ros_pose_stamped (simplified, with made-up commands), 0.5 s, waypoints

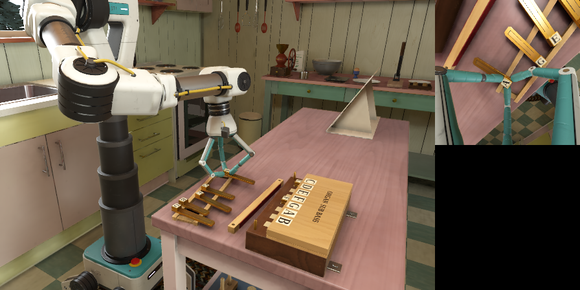R 457 -26 14, 13 1 -99, -99 -8 -13, 18, tips 0 -16 165, 13 7 166, -13 8 166. Base. Camera 804 -779 438, -42 84 -35, 89 45 1
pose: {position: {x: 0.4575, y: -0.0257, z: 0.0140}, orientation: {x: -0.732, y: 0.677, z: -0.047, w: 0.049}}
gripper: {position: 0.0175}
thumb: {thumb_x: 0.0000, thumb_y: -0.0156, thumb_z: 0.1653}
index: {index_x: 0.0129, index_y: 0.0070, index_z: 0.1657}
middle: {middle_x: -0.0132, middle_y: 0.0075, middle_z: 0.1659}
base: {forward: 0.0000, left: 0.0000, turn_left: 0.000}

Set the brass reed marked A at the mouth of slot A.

pose: {position: {x: 0.5157, y: -0.1342, z: 0.0566}, orientation: {x: -0.693, y: 0.719, z: -0.042, w: 0.040}}
gripper: {position: 0.0030}
thumb: {thumb_x: 0.0000, thumb_y: -0.0091, thumb_z: 0.1617}
index: {index_x: 0.0031, index_y: 0.0020, index_z: 0.1605}
middle: {middle_x: -0.0038, middle_y: 0.0018, middle_z: 0.1611}
base: {forward: 0.0001, left: 0.0006, turn_left: 0.000}
